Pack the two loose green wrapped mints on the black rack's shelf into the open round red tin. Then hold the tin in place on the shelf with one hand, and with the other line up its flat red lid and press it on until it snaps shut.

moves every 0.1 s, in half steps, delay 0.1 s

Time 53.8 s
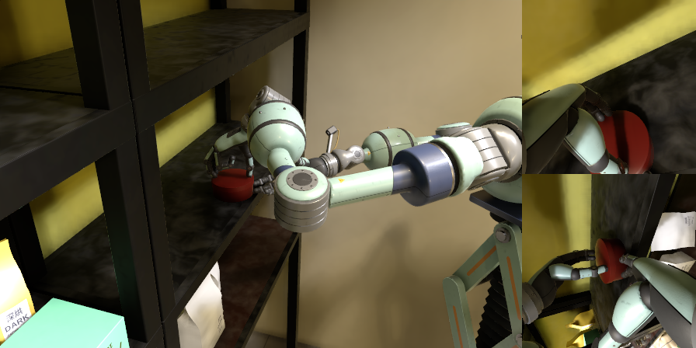C526 R510624503441468426428562531096t515488623i527644596m504633617r487602622e637621545 L480627511500600508600500492072t515496625i524410626m506410625r490460566e518599422

Ri500499501e498516488 L501516494
Ri500499500 L501520494
R503494492i501500500 L501524496
Ri502499500 L501526496
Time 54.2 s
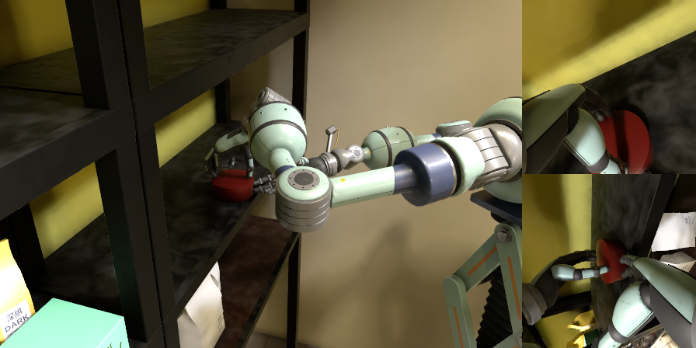C526 R510623503441468426428562531096t515488623i526644596m504633617r487602622e637620544 L480627510499600508600501492072t515497625i524410626m507410625r490460566e518599422

L501530496
Ri502499501 L501536496t500501500
Ri501500501 L501540496
Ri499500501 L501544494
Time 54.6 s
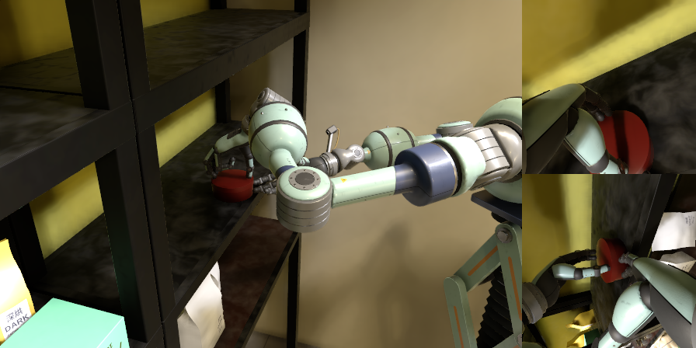C526 R510623502441468426428562531096t515488623i528643597m504633617r487602622e637620544 L480627510499600509600501492072t515497624i524410626m507410624r490460566e518599422

Ri499500500 L503548494m499500502
Ri497500500 L496504497500500500500
R499498496i499500499
hold
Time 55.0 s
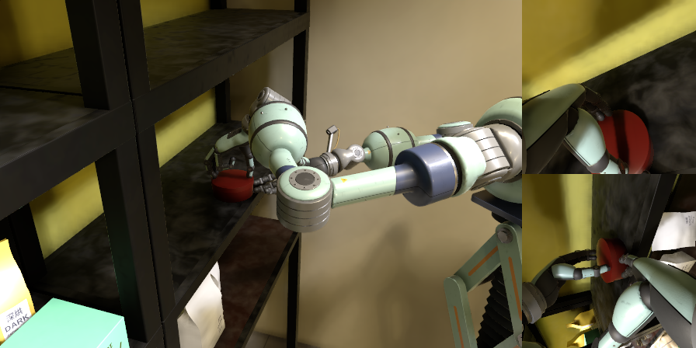C526 R509624503441468426428562531096t515488623i526643597m504633618r487602622e637621544 L479627511499600509600501492072t515497625i524410626m506410625r490460566e518600422

Lt500499500
Ri501500501
hold
Ri500501500 L501502496500500500500m500501500
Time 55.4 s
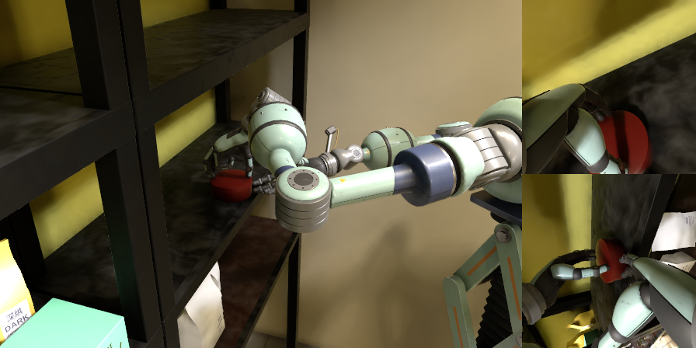C526 R510623502441468426428562531096t515488623i527643597m504633618r487602622e637621544 L480627511498600509600502492073t515497624i524410626m506408626r490460566e518599422

hold
Lm501501500
Ri500500499 Lm501501500
Ri500503496
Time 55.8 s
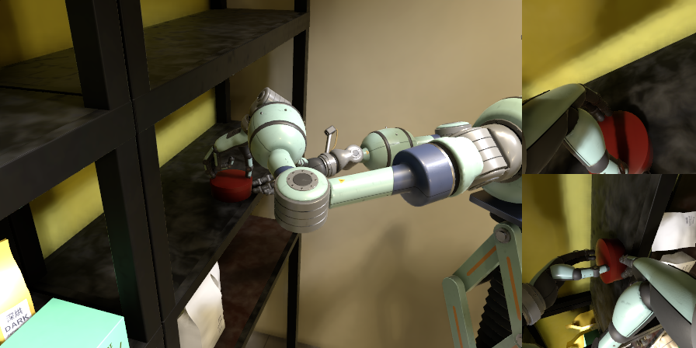C526 R509624503441468426428562531096t515488623i527644596m504633618r487602622e637621544 L480627511498600508600503492072t515497624i524410626m506409626r490460566e518600422

R507494493i501504494 L503500496500500500500m500502500
Ri500500499
Ri500497503
hold
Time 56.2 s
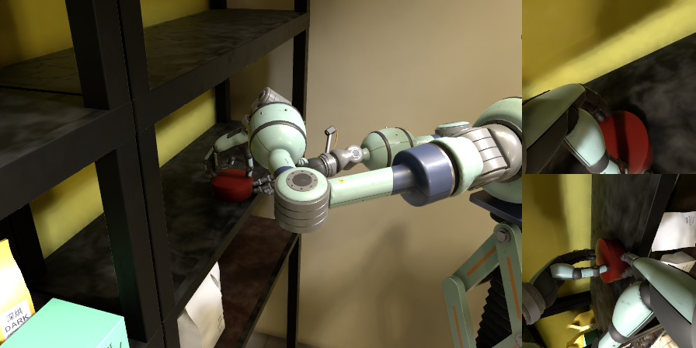C526 R509624503441468426428562531096t515488623i527645594m504633618r487602622e637621544 L480627511498600508600503492072t515497624i524410626m506410626r490460566e518600422

Ri500498503 L501500494t501500500i500499500m500501500
Lt501504500i500495500m500496500
R505494493 Lt500509500i500492500m500491500
R503494492 L499494494t500511500i500492500m500489500
L499488494502500498500t500506500m500490499
R511490494 L507476491503500496500t500501500m500496499
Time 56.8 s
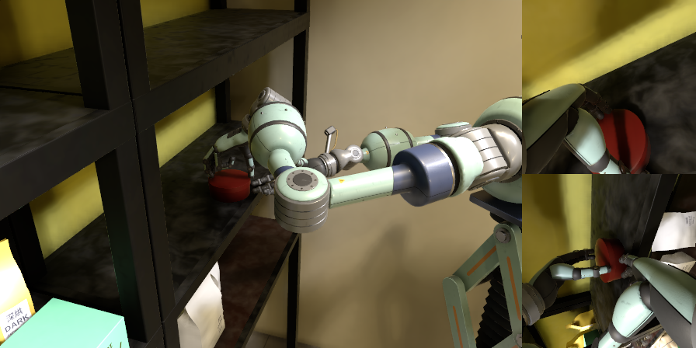C526 R509624502441468426428562531096t515488623i527643597m504633618r487602622e636621544 L480626511498600508600502492091t515507625i524401626m506401626r490460566e518600422

R523488498 L523464485m500501500
R538484500 L548464475
R554482503500500500500 L574476467
R569476499 L591484462
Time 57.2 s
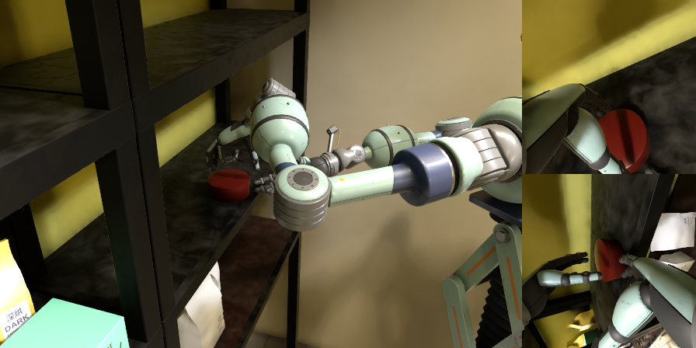C526 R513623504441467426428562531096t515488623i527643597m504633618r487602622e640613552 L486620508500600509600501492091t515506625i524401626m506400625r490460566e519595419

R581474501e543434563 L598486457
R590474496e551452559 L592488458
R594478493500500498500e562476556 L581490462
R587480489e557492548 L566492470
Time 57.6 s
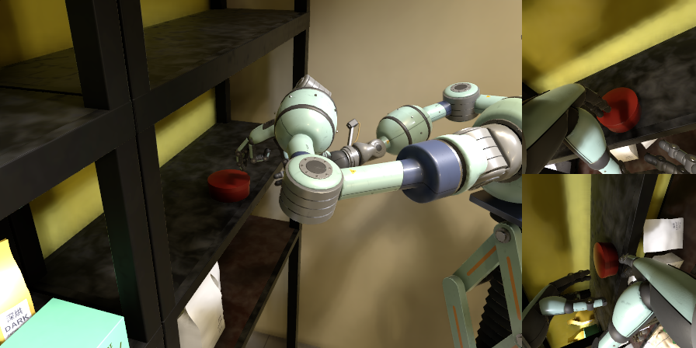C526 R529619506440468426428562532096t515488623i527643597m504633618r487602622e648594563 L506618501499600509600501492090t515506625i524401626m506400625r490460566e522588411

R575480486e551508538 L550492478
R559486483e540520529 L529498482
R545484485 L510498489
R528490488
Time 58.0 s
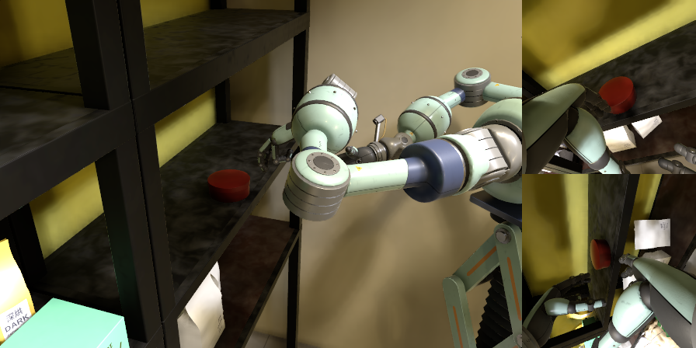C526 R542617505440469427429562532096t515488623i527643597m504633618r487602622e654590568 L515617498499600509600501492090t515506625i524401626m506400625r490460566e523586410

hold
hold
L499498494
hold
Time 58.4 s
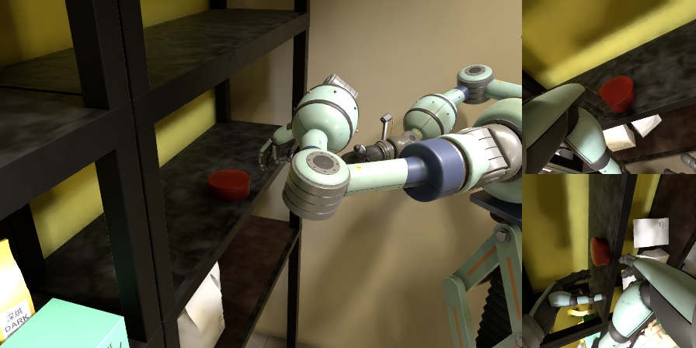C526 R545616504440468426428562531096t515488623i527643597m504633618r487602622e656589570 L515617498500600508600501492090t515506625i524401626m506400625r490460566e523586410

hold
hold
hold
R501496494
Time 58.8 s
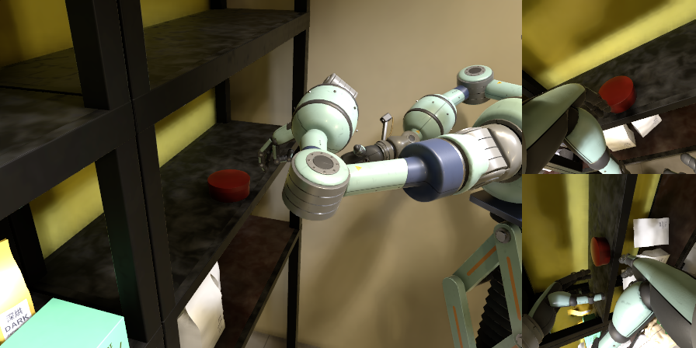C526 R545616504440468426428562531096t515488623i527643597m504633618r487602622e656589570 L515617498500600508600501492090t515506625i524401626m506400625r490460566e523586410

hold
hold
hold
hold
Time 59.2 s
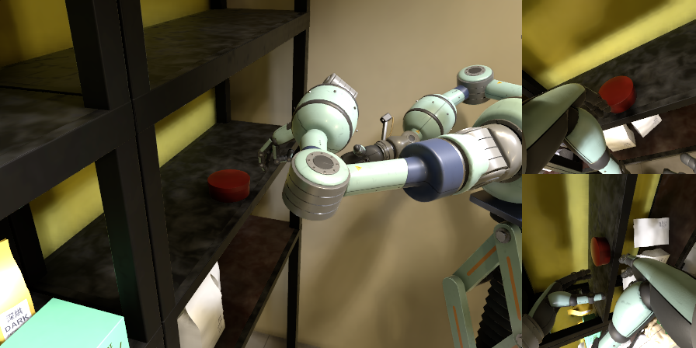C526 R545616504440468426428562531096t515488623i527643597m504633618r487602622e656589569 L515617498500600508600501492090t515506625i524401626m506400625r490460566e523586410

done
